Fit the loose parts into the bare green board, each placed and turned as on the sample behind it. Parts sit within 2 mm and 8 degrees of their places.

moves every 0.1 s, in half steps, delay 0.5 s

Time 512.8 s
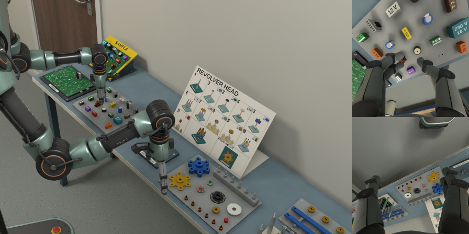C540 R502751480500600500470500595126t500425646i512574647m488574647e430718459 L436797631499600504517504402026t500522646i512479647m488479647e361730602

L497498500
hold
hold
hold
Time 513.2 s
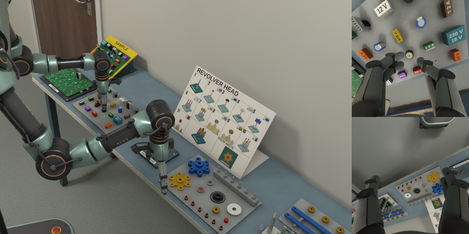C540 R502751481500600500470500595126t500425646i512574647m488574647e430718459 L438801627499600504523504403026t500522646i512479647m488479647e364730599

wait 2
L499510502
L498520503
L496526502
L497526500t500494500i500505500m500505500
L498520499i500506500m500506500
L498512499t500494500i500506500
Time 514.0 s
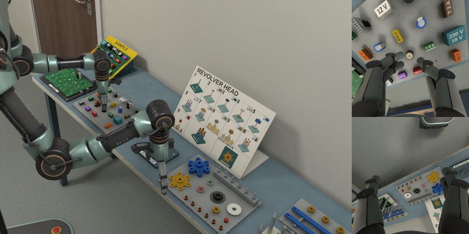C540 R502751480500600500470500595126t500425646i512574647m488574647e430718459 L438801627499600504522504403026t500522646i512479647m488479647e364730600

Lt500494500i500506500m500506500
Lt500498500i500506500m500506500
L497500500t500496499i500503499m500503499
Lt500493496i500505497m500504497
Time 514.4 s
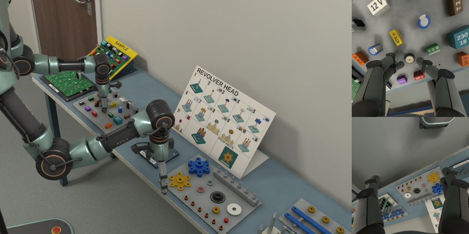C540 R502751481500600500470500595126t500425646i512574647m488574647e430718459 L438807628499600504522504403019t500519646i512482647m488482647e365730600

L497500500t500489495i500506497m500506497
L497492500
L496478502i500507498m500507498
L493458510500508500500t500491497
L485442524500518500500
